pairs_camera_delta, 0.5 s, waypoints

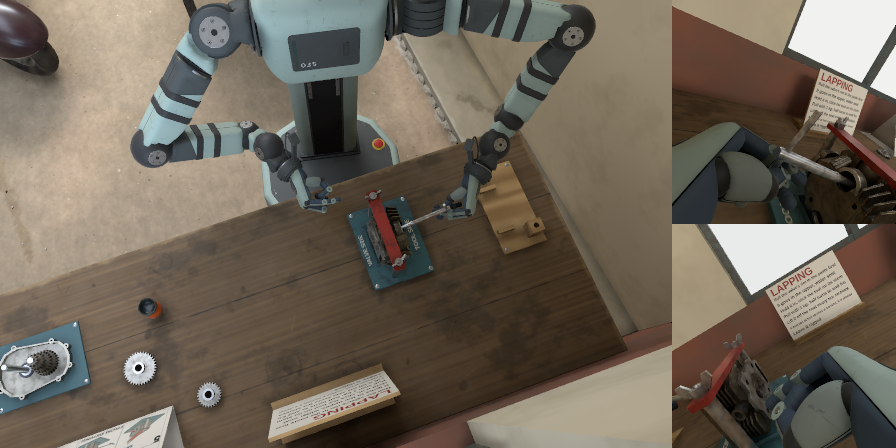R 1 -56 1315, 98 19 9, -16 94 -29, 0, tips 17 37 67, 15 40 104, 5 37 62, -8 34 55. L 227 -24 1291, -90 39 21, -32 -90 29, 0, tips 12 -52 97, 18 -35 103, 4 -24 94, -9 -37 46. Base. Camera 1335, -2 -31 -95

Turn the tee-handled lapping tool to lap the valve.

R: position x=+1 y=+0 z=+0 thumb thumb_x=+0 thumb_y=+0 thumb_z=+0 index index_x=+0 index_y=-1 index_z=+0 middle middle_x=+0 middle_y=+0 middle_z=+0 ring ring_x=+0 ring_y=+0 ring_z=+0 | L: position x=-2 y=-12 z=-6 rotation rx=+55.5 ry=-24.5 rz=-12.4 thumb thumb_x=+6 thumb_y=-19 thumb_z=-15 index index_x=-4 index_y=+14 index_z=-9 middle middle_x=+0 middle_y=+1 middle_z=-1 ring ring_x=+0 ring_y=+0 ring_z=+0 | base forward=+0 left=+0 turn_left=+0.0
